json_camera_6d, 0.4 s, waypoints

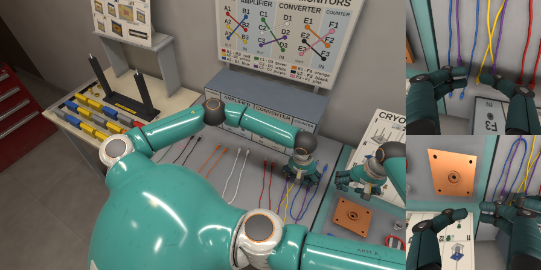R 484 179 797, 5 54 84, -91 -31 26, 18, tips 0 -18 129, 12 17 130, -12 17 130. L 364 167 908, 24 61 75, -85 -23 47, 18, tips 0 18 129, 12 -17 130, -12 -17 130. Base. Camera 868, -10 -67 -74
{"right": {"position": [0.484, 0.179, 0.797], "rotation": [-0.403, 0.778, -0.482, -0.914, -0.313, 0.258], "gripper": 0.018, "thumb": [0.000, -0.018, 0.129], "index": [0.012, 0.017, 0.130], "middle": [-0.012, 0.017, 0.130]}, "left": {"position": [0.364, 0.167, 0.908], "rotation": [-0.460, 0.758, -0.462, -0.853, -0.234, 0.466], "gripper": 0.018, "thumb": [0.000, 0.018, 0.129], "index": [0.012, -0.017, 0.130], "middle": [-0.012, -0.017, 0.130]}, "base": [0.000, 0.000, 0.000]}

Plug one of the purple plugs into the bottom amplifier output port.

{"right": {"position": [0.447, 0.161, 0.818], "rotation": [-0.493, 0.742, -0.454, -0.863, -0.349, 0.366], "gripper": 0.018, "thumb": [0.000, -0.018, 0.129], "index": [0.012, 0.017, 0.130], "middle": [-0.012, 0.017, 0.130]}, "left": {"position": [0.332, 0.142, 0.933], "rotation": [-0.433, 0.770, -0.469, -0.870, -0.222, 0.440], "gripper": 0.018, "thumb": [0.000, 0.018, 0.129], "index": [0.012, -0.017, 0.130], "middle": [-0.012, -0.017, 0.130]}, "base": [0.000, 0.000, 0.000]}
